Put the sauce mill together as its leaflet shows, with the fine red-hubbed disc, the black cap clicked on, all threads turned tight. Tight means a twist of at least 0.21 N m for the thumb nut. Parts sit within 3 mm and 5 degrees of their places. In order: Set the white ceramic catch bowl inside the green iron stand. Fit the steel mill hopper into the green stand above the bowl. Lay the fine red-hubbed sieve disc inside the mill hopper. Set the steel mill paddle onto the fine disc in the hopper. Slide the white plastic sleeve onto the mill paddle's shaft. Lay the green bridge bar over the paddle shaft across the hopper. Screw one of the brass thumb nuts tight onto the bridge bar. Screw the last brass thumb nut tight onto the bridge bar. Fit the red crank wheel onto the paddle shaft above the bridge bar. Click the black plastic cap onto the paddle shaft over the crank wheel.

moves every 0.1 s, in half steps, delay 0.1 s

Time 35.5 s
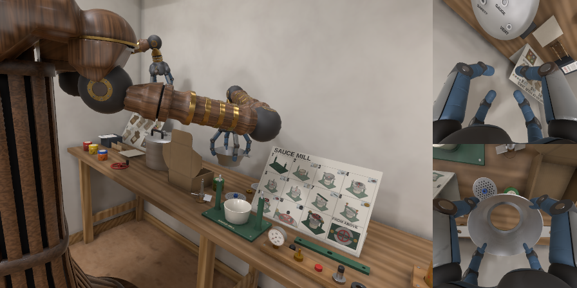C514 R524579533501600501480499598143t500417679i579500679m500580679r421500679e539526433 L417517640513594531437532429070t500545679i545500679m500456679r456500678e311484598

R514462381497506503500e523448393
R514464381e517452387
R515468379499504503500e507472389
R515476379499506503500
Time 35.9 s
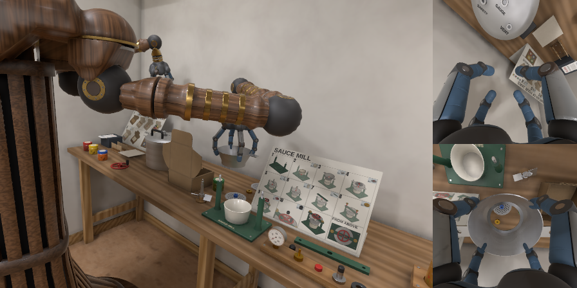C514 R527571507501600501483499599143t500417679i579500679m500580679r421500679e544515408 L417517640513594531437532429070t500545679i545500679m500456679r456500678e311484598

R517482378e492490385
R514492377496504502500e485462381
R513506380496506502500e477472383
R513526393e472508396
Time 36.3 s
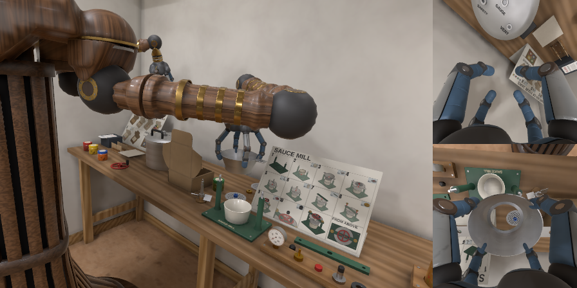C514 R530569481501600501487499599143t500417679i579500679m500580679r421500679e542511380 L417517640513594531437532429070t500545679i545500679m500456679r456500678e311484598

R511546414498504501500e473530416
R508564439e478536442
R504566465e485536467
R501550484e493528490
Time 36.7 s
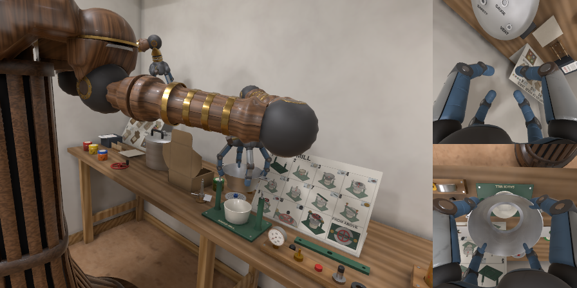C514 R532581464500600500489500599143t500417679i579500679m500580679r421500679e536516361 L417517640513594531437532429070t500545679i545500679m500456679r456500678e311484598

R498530495e498520501
R497512497500500500500e500506500
R499502498
hold
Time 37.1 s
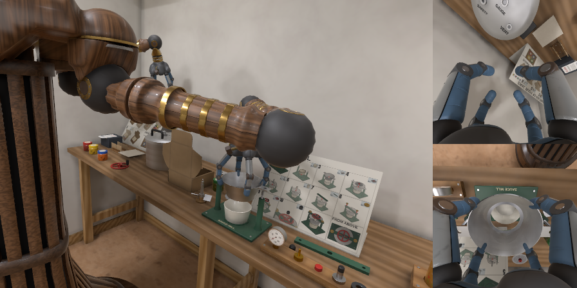C514 R532587463500600500489500599143t500417679i579500679m500580679r421500679e534520358 L417517640513594531437532429070t500545679i545500679m500456679r456500678e311484598

hold
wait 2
R497496499
R498496501
hold
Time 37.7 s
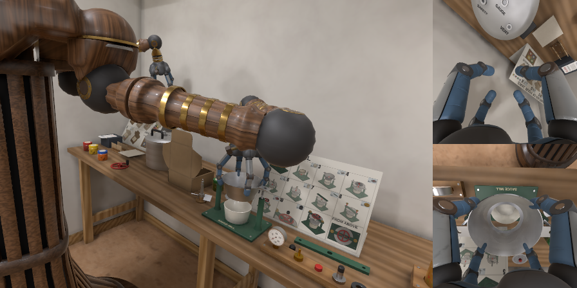C514 R532587463500600500489500599143t500417679i579500679m500580679r421500679e535520359 L417517640513594531437532429070t500545679i545500679m500456679r456500678e311484598

R499498498
hold
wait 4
R497498497500502500500
R491498495
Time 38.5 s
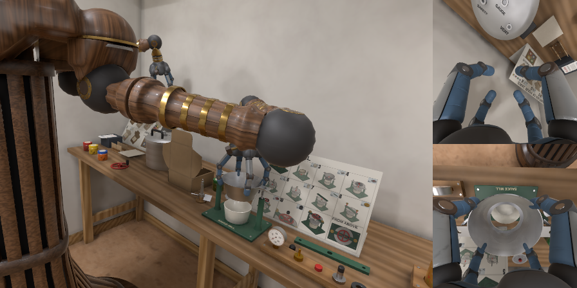C514 R532587463500600500489500599143t500417679i579500679m500580679r421500679e535520359 L417517640513594531437532429070t500545679i545500679m500456679r456500678e311484598

R490496493500502500500
R493496494
hold
R497498497
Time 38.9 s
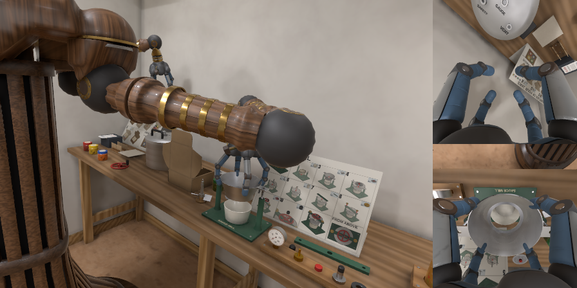C514 R531587463500600500490500600143t500417679i579500679m500580679r421500679e534520358 L417517640513594531437532429070t500545679i545500679m500456679r456500678e311484598

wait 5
R500498500
R500500500500502500500
R499502498
R499506498m501484500r516501500
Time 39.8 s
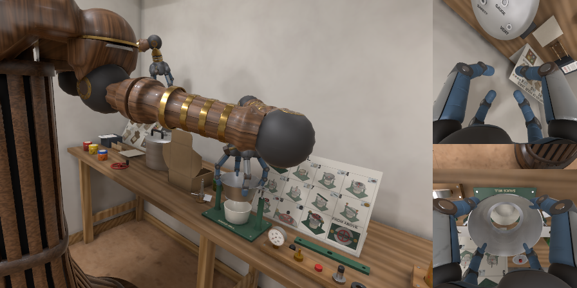C514 R531587463500600500491500600143t500417679i579500679m500580679r421500679e534520359 L417517640513594531437532429070t500545679i545500679m500456679r456500678e311484598

R499508498
R499508498
R499508498
R499510498
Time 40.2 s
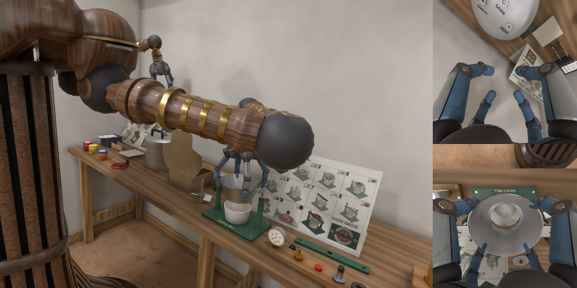C514 R531589463500600500491500600143t500417679i580500679m501580679r421500679e534522359 L417517640513594531437532429070t500545679i545500679m500456679r456500678e311484598

R499508498
R499508498
R499508498
R499508498
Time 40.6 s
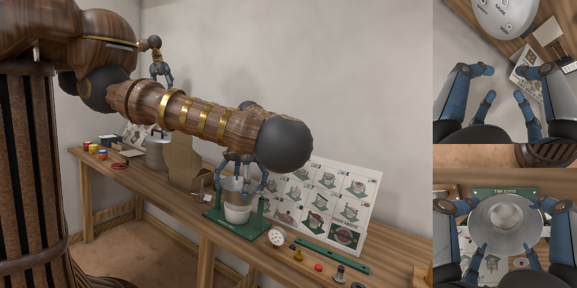C514 R531592463500600500491500600143t500417679i580500679m501580679r421500679e534523358 L417517640513594531437532429070t500545679i545500679m500456679r456500678e311484598

R499508498
R497510499
R497510499
R499508498
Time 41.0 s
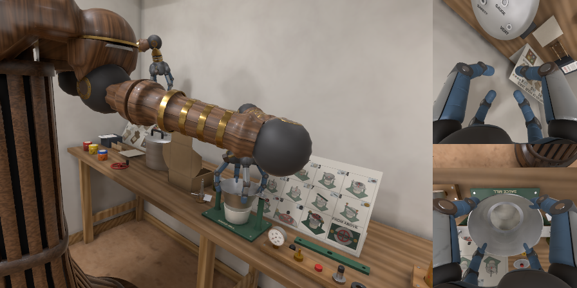C514 R531594463500600500491500600143t500417679i580500679m501580679r421500679e534525358 L417517640513594531437532429070t500545679i545500679m500456679r456500678e311484598

R499506498
R499506498
hold
R499496498i483501500r515499500
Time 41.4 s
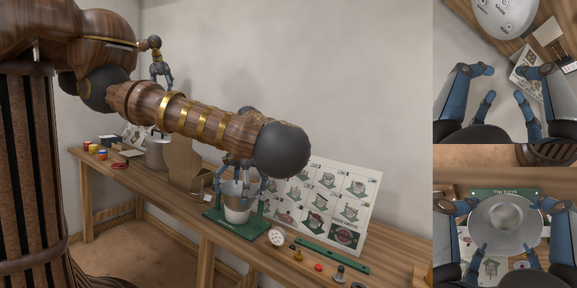C514 R531596463500600500491500600142t500417679i580500679m501579679r422501679e534526359 L417517640513594531437532429070t500545679i545500679m500456679r456500678e311484598

hold
hold
hold
hold
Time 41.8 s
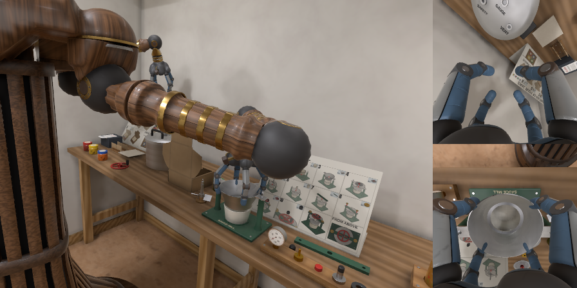C514 R531596463500600500491500600142t500417679i579500679m500579679r423501679e534526359 L417517640513594531437532429070t500545679i545500679m500456679r456500678e311484598

hold
R499500498t500506501i490500500m500491500r508499500
Rt500501500i498500500m500498500r501500500
Rt500499500i501500500m500501500r499500500
R499498498t500499500i501500500m500502500r499500500
Rt500498500i502500500m500502500r498500500
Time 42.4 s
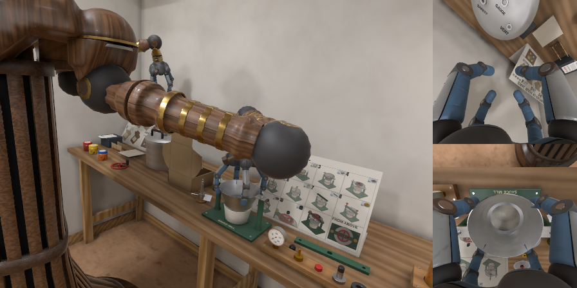C514 R531596463500600500491500600145t500416679i581500679m500580679r421501679e533526359 L417517640513594531437532429070t500545679i545500679m500456679r456500678e311484598

Rt500498500i502500500m500502500r498500500
Rt500494500i508500500m500508500r490500500
Rt500490500i513500500m500515500r486500500
Rt500490500i513500500m500514500r485500500
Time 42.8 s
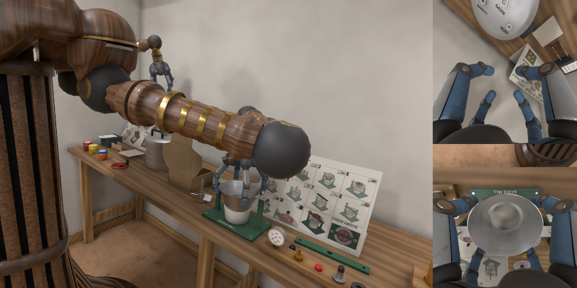C514 R531596463500600500491500600155t500411679i586500679m500585679r415501679e533526359 L417517640513594531437532429070t500545679i545500679m500456679r456500678e311484598

hold
hold
hold
hold
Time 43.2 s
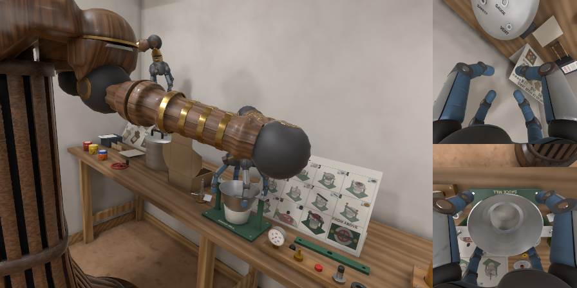C514 R531596463500600500491500600174t500403679i596500679m500597679r403501679e533526358 L417517640513594531437532429070t500545679i545500679m500456679r456500678e311484598

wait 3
R499486498
R499472498t500506500i497500500m500498500r501499499
R499456498t500511500i492500500m500492500r507499499
R497442499t500513500i488500500m500489500r511500500
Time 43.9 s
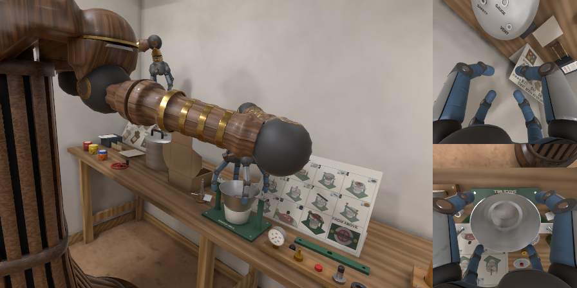C514 R531592463500600500491500600170t500406679i595500679m500596679r404500679e534525358 L417517640513594531437532429070t500545679i545500679m500456679r456500678e311484598

R497424508i488500500m500489500r512500500
R496418520i488500500m500489500r512500500e518450529
R491436537t500503500i488500500m500489500r512500500
R484460556500498500500t500504500i488500500m500489500r512500500
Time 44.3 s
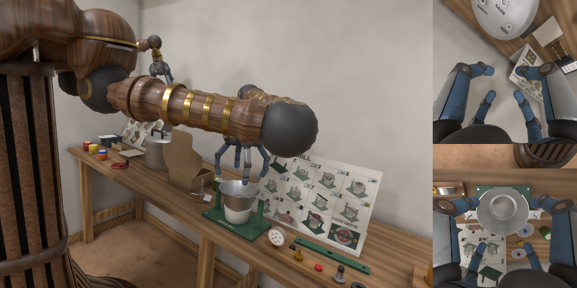C514 R530575467500600500491500600144t500417679i579500679m500581679r420500679e537514364 L417517640513594531437532429070t500545679i545500679m500456679r456500678e311484598

R480494577t500506500i488500500m500488500r512500500
R477520594t500508500i488500500m500488500r512500500e527506602
R480536606t500509500i488500500m500488500r512500500e522514615
R489542611502498499500t500509500i488500500m500488500r512500500e515522619
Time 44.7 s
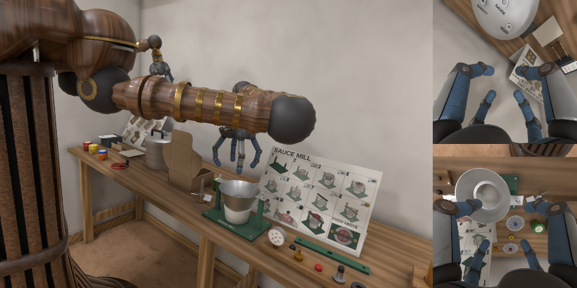C514 R526576485500600499491501600124t500424679i566500679m500568679r432500679e542514379 L417517640513594531437532429070t500545679i545500679m500456679r456500678e311484598

R501546612t500511500i488500500m500488500r512500500e508528613
R513546611t500512500i488500500m500488500r512500500e502522609
R528548606t500512500i488500500m500487500r512500500e496522601
R543550599504498498500t500512500i488500500m500487500r512500500e490524595
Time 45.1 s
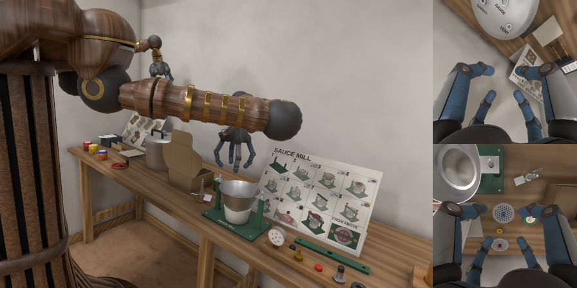C514 R527587510499600499490501599097t500438679i552500679m500554679r446500679e544518405 L417517640513594531437532429070t500545679i545500679m500456679r456500678e311484598

R558550592t500512500i488500500m500487500r512500500e487522587
R570550587t500512500i488500500m500487500r512500500e485518582
R583548576t500512500i487500500m500487500r512500500
R591544569503498497500t500512500i488500500m500487500r512500500
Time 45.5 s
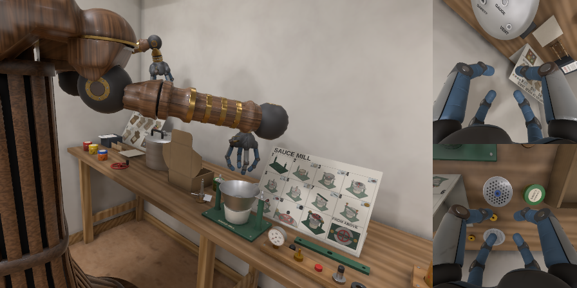C514 R541598531499600499489501599067t500453679i538500679m500539679r460500679e541522425 L417517640513594531437532429070t500545679i545500679m500456679r456500678e311484598

R597540559t500512500i494500500m500494500r506500500
R598540550t500512500i495500499m500494499r506500499e472512574
R586542540t500501500i497500499m500496499e471510571
R571542531t500502498i491500497m500491497r509500497e468514565
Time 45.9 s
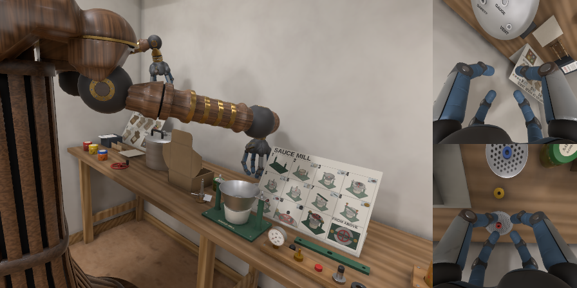C514 R561607545498600499488501599042t500468679i529500679m500530679r469500679e536526442 L417517640513594531437532429070t500545679i545500679m500456679r456500678e311484598

R547536516t500504500i499500500m500499500r502500500
R524524504t500504499i498500499m500497499r502500499
R512514497t500506498i495500497m500494497r505500497
R505506496t500501501i502500501m500502501r499500501
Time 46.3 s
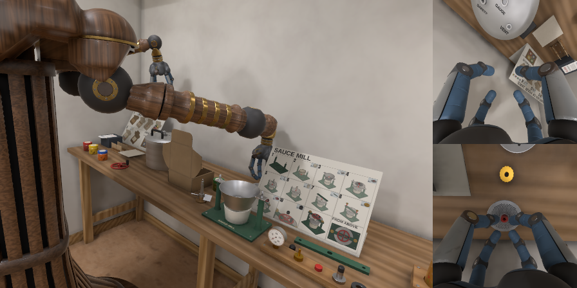C514 R569615549499600500488500599035t500471678i525500678m500525678r474500678e531528452 L417517640513594531437532429070t500545679i545500679m500456679r456500678e311484598

Rt500501500i499500500m500499500r501500500
Rt500503499i495500498m500496498r505500498
Rt500499500i502500501m500502501r498500501
Rt500500502i504500502m500505502r496500502
